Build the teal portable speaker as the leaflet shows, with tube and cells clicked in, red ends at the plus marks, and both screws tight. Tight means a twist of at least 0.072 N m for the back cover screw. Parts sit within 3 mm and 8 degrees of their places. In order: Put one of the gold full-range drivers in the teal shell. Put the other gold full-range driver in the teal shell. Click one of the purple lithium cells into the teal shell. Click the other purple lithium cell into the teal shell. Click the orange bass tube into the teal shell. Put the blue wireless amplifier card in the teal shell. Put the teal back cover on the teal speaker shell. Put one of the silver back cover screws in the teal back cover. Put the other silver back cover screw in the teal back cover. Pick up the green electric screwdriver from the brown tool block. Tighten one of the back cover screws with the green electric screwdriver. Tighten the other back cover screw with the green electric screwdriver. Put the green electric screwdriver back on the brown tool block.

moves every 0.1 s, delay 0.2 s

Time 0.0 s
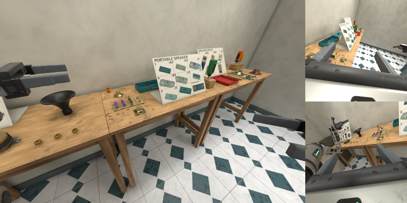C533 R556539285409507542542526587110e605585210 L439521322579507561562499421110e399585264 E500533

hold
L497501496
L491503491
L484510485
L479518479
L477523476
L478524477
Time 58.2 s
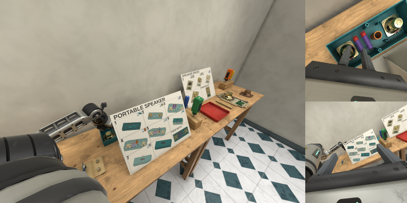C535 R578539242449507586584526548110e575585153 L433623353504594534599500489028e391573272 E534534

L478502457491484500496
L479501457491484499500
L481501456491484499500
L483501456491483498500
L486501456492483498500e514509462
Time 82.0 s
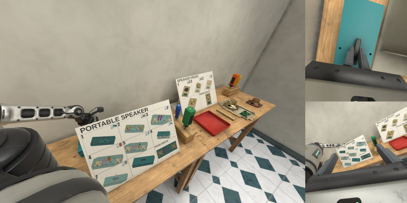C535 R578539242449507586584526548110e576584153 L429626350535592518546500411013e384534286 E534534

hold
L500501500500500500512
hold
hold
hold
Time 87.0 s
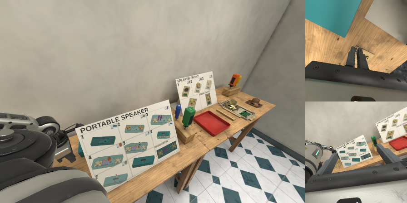C535 R578539242449507586584526548110e576585153 L406621316499600499568500427008e382516272 E534534

L510491549e504518531
L514494548e506518533
L519497546e509519535
L523501543
L523508538
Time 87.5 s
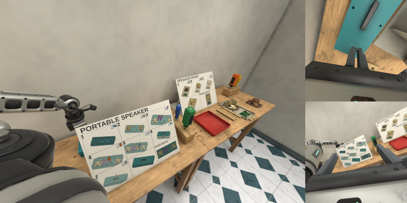C535 R578539242449507586584526548110e575585153 L412616343500600499568499427008e385526289 E534534

L519514532
L512518520
L506518509
L501511502
hold
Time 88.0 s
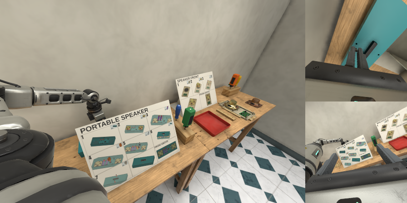C535 R578539242449507586584526548110e575585152 L422623359499600499568499427008e393534304 E534534

L500500500
hold
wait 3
L501501500
L501503499
L500505499
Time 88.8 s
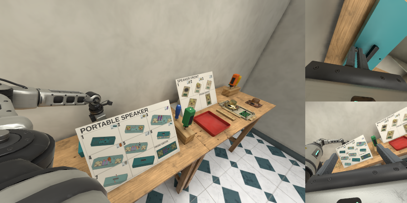C535 R578539242449507586584526548110e575585153 L422625359499600499568500427008e393534304 E534534

L500505500
L500505500
L500504500
hold
hold
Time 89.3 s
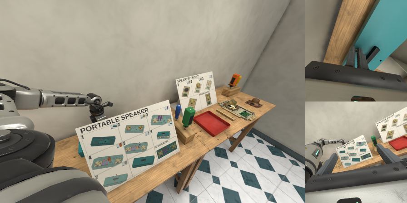C535 R578539242449507586584526548110e575585153 L422627359499600499568500427008e393535305 E534534

hold
L500502500500501500510
L500502500500501500508
L499501500
hold
hold
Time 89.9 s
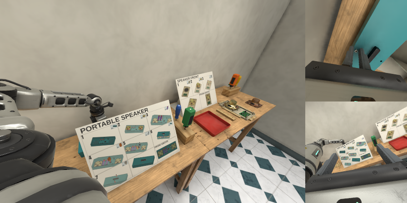C535 R578539242449507586584526548110e575585152 L422628359499600499567500426016e393535305 E534534

hold
L500490499500497500500
L499481496500494500500
L495478485500489500500
L491481474500485500500
L488489466500483500500
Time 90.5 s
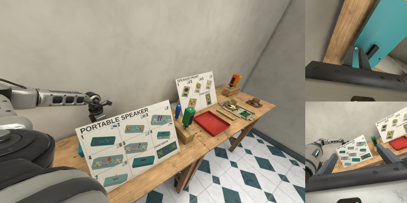C535 R578539242449507586584526548110e575585153 L422622358499600499572500431016e391532301 E534534

L487497463500482500497e487486470
L487501462500482500500
L487504462500483500500
L487506461499483500500
L487507462500483500500
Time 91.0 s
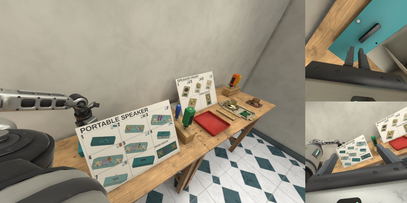C535 R578539242449507586584526548110e576584153 L415618338499600500591501458013e384523285 E534534

L487509463500483500500
L487510463500483500500e497490477
L487510463500482500500
L487511463500482500500
L487512464500483500500
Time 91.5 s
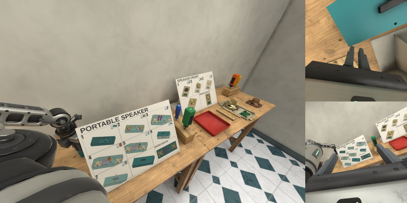C535 R578539242449507586584526548110e575585153 L408623318499600500600501490013e382516273 E534534

L488512467500485500500
L491512474500487500500e499501488
L494512483500490500500e498505492
L497507492499495500500e499504497
hold
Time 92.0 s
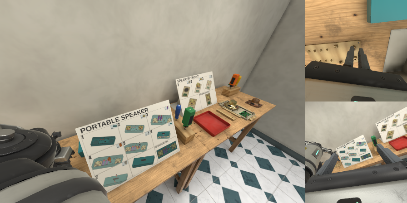C535 R578539242449507586584526548110e575585153 L401630300500600500598500521013e382515266 E534534

L500500500500500500500
hold
hold
L500505500
L500509500
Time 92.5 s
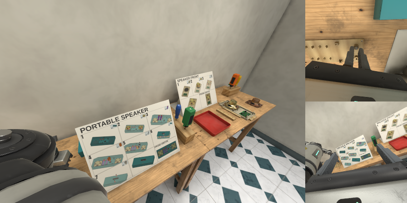C535 R578539242449507586584526548110e576584153 L401630299500600500598500522013e382515265 E534534

L499510500
L499509500
L500506500
L500503500
hold
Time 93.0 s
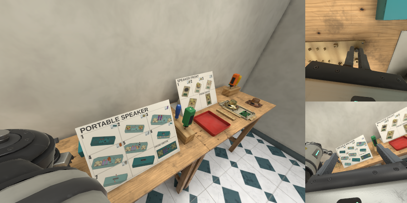C535 R578539242449507586584526548110e576584153 L401635299500600500598500522013e382518268 E534534

hold
L500503500500500500487
hold
hold
hold
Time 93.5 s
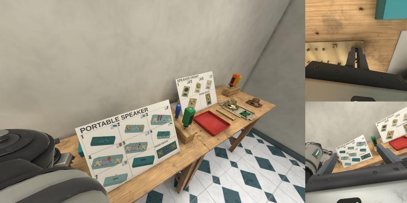C535 R578539242449507586584526548110e575584153 L401635300500600500598500522008e381518268 E534534

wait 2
L499492501
L501482505
L507476518
L512476532
L516478542
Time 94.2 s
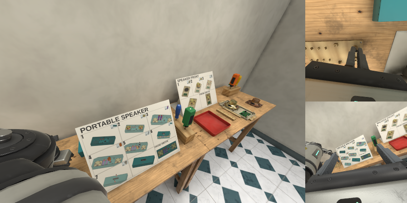C535 R578539242449507586584526548110e576584153 L402628303500600500598500522008e382514267 E534534

L517480545e499510517
L521482545e500515523
L527485544e501516528
L534489539
L539494533
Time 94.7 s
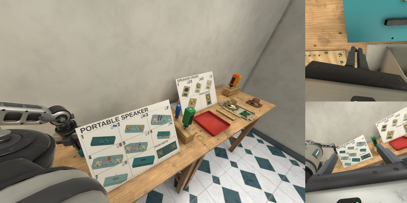C535 R578539242449507586584526548110e576585153 L414618327500600500598500522008e383520278 E534534

L539504525
L535513519
L523518512
L510519505
L503512501
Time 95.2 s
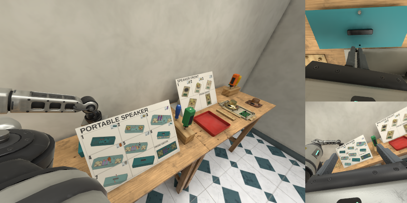C535 R578539242449507586584526548110e575585152 L432621339499600500598501522008e388529296 E534534

L500504500
hold
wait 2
L500501500
L501502500
L501504500
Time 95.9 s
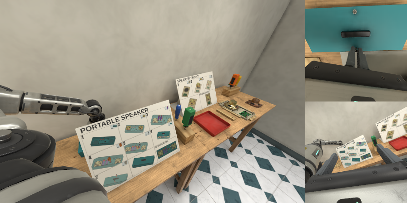C535 R578539242449507586584526548110e575585153 L433624340500600500598500522008e389530298 E534534

L500506500
L499506500
L500505500
L500503500
L500500500
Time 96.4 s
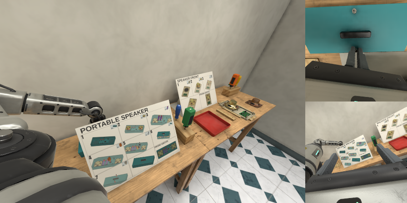C535 R578539242449507586584526548110e575585153 L433627340500600500598500522008e390531299 E534534

hold
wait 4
L501500500500500500510
L501500500500500500508
hold
hold
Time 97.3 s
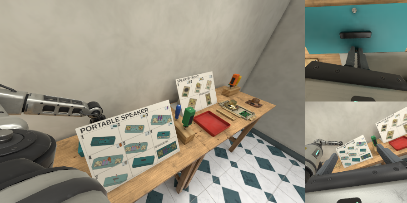C535 R578539242449507586584526548110e575585153 L433627340500600500598500522018e390531299 E534534

hold
hold
L502490503500502499500
L506480506500504499500
L516475514500508500500
L526473523500511501512
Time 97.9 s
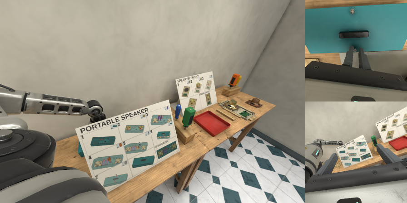C535 R578539242449507586584526548110e575585153 L434623341501600500598499519016e389530298 E534534

L532472528500512500500
L534472530500512500511
L534473530500513500500
L534473530500513500512
L534473531501513500500
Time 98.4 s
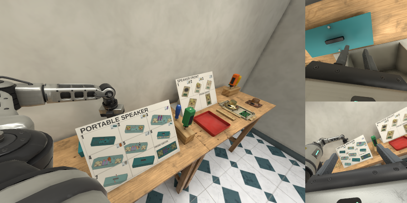C535 R578539242449507586584526548110e575585153 L453606357500600500600500494050e397536310 E534534

L535473531501513500511
L535472530500513500500e536503529
L534472530500513500500e538500527
L535473530501513500500e539496524
L536474528501513500500e542495522
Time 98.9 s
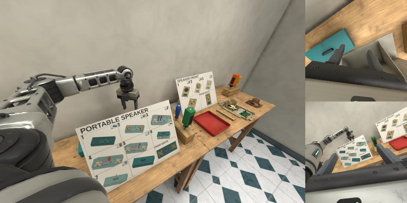C535 R578539242449507586584526548110e575585153 L470592372500600500596500471062e415540325 E534534

L538473525500512500500
L541475521500512500500
L545477514501513500500
L547479506501513500500
L549482497501513500500
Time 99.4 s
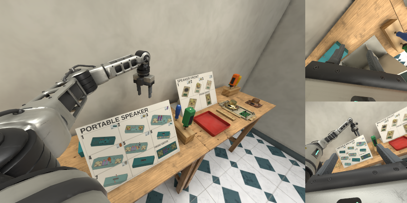C535 R578539242449507586584526548110e575585152 L492578384501600500586499449062e441535335 E534534

L550486490501513500500
L548491482501513500500
L546495476500512500500
L544498471500513500500
L543500468500513500500
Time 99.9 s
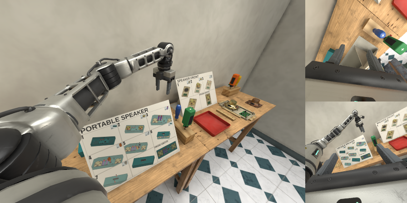C535 R578539242449507586584526548110e575585153 L519571377500600500571500429062e461532336 E534534

L542502467500513500500
L542504468500513500500
L539507470500512500500
L534511473500510500500
L523515481500508499500
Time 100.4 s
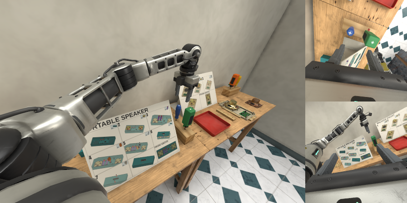C535 R578539242449507586584526548110e575585153 L542573360500600501551501414062e476532333 E534534

L513516490499506499500
L506510496
L502503499500501500500
hold
hold
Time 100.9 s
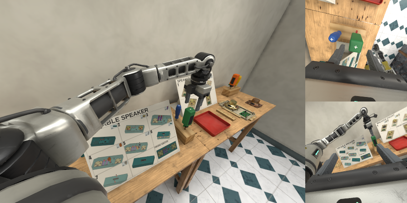C535 R578539242449507586584526548110e575585153 L549579354500600500543500410062e481535331 E534534

hold
L500500500
L500508500500499500500
L499522501500498501500
L498533501500497501500
L499537500
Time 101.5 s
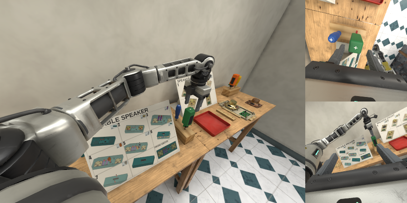C535 R578539242449507586584526548110e575585153 L549583354500600500544500410062e481537331 E534534

L500536500
L500531500
L500521500
L500510500
L500503500
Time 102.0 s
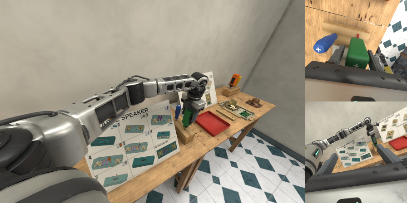C535 R578539242449507586584526548110e575585153 L548600354499600500546500411062e480545331 E534534

hold
L500500500500500500460
L500500500500500500460
L500500500500500500460
L500500500500500500490
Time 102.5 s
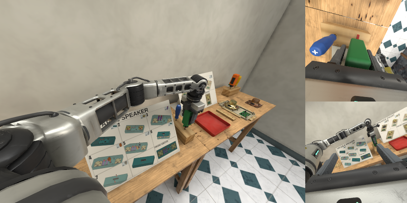C535 R578539242449507586584526548110e575585153 L548601354499600500546500411041e480545331 E534534

L500500500500500500490
L500500500500500500490
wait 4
L500490500
L500477500
L501462500
L500453500
L500448500
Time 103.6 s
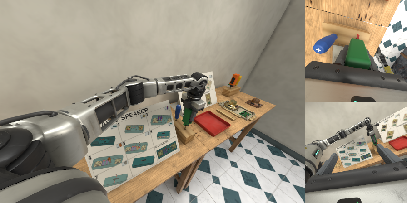C535 R578539242449507586584526548110e575585152 L548595354499600500546501411042e480541331 E534534

L499447500
L497447502
L493448505
L486451510500501500500
L480454513e489467498
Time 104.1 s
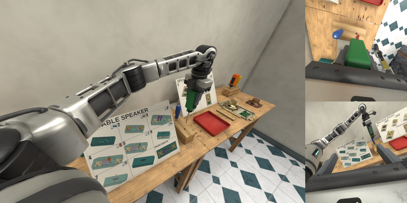C535 R578539242449507586584526548110e575585153 L547567355499600500546500411042e482527331 E534534

L472461519e483469499
L466468524e479475499
L462480527e476485501
L459488528e474493503
L456495528500500500500e473499505
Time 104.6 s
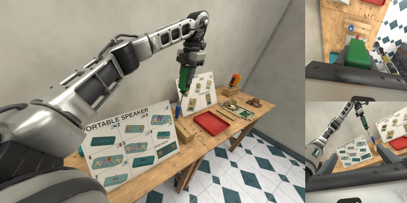C535 R578539242449507586584526548110e575585153 L531545367500600500545500411042e473513331 E534534

L455499526e471502505
L453504522e467504505
L452507517
L451510512500501500500
L451513507
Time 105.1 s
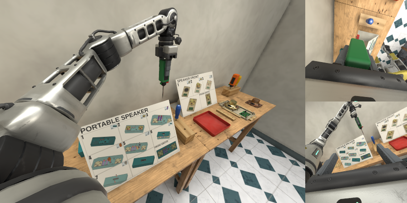C535 R578539242449507586584526548110e575585152 L508545379500600500545500411042e455515334 E534534

L451515501
L451516496
L452518491
L454520488
L455521485
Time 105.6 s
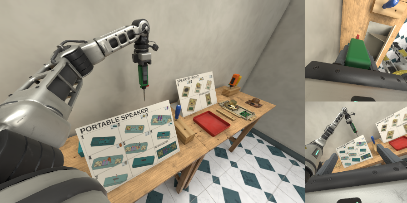C535 R578539242449507586584526548110e575585152 L481554381500600501544501410042e430522331 E534534

L456522484
L456521483
L457521483
L457522482500501499500
L456522482
